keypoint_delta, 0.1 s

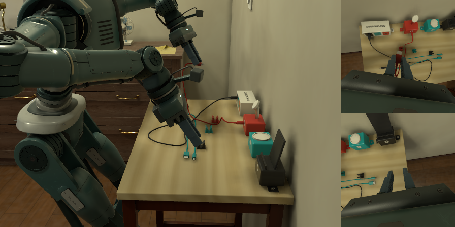R 51 362 739, 52 85 0, 0 0 -100, 26. L 83 293 1191, 47 85 -22, -40 -1 -92, 15. Base. Camera 496, -1 38 93, 100 2 0

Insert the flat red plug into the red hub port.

R515500551501500501501500501 L505544516514500527498500501 B500500500
